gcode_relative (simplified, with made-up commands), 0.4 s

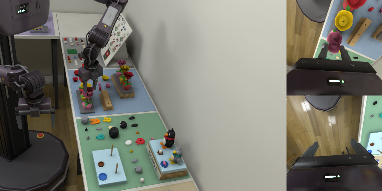R 389 -224 173, 0 0 -100, 71 71 0, 110. L 373 126 155, 0 -1 -100, 38 93 -1, 40. Base. Camera 1048 -773 975, -32 74 -59, 85 49 16

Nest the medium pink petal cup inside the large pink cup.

T2 G91 G1 X-12.6 Y4.5 Z-4.6 A0.0 B0.0 C0.0 S39.3
